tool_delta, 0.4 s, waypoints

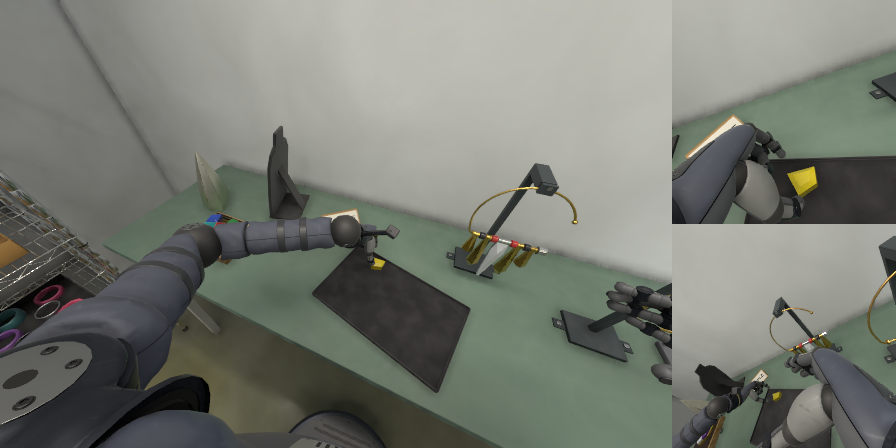R 354 264 100, -83 28 49, 54 16 82, 96, tips 15 -12 123, 21 106 124, 4 106 125, -13 107 122, -28 104 102. L 116 548 433, 29 95 -8, -25 0 -97, 36, tips 15 -12 124, 15 -82 126, 7 -43 74, -10 -40 66, -21 -39 59. Base. Camera 619, 0 70 71, 100 0 0

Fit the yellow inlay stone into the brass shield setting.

R500499500t500500500 L501500503500501501501t500500500i500500500m500500500r500500500l500500500
